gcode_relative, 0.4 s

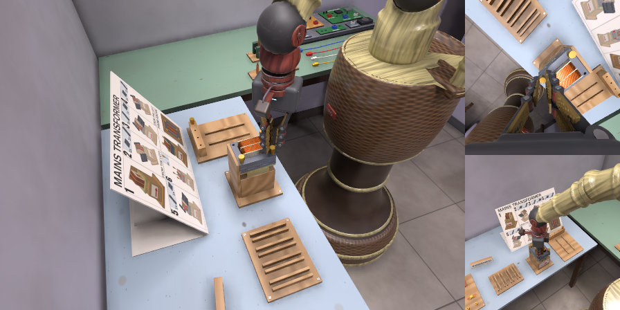R 494 239 181, 0 -1 -100, 82 -57 1, 13. Base. Camera 669 705 680, -11 -67 -73, -97 22 -6

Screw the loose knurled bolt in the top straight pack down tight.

G91 G1 X-0.1 Y-0.5 Z0.2 A0.0 B0.2 C-2.2 S28.1
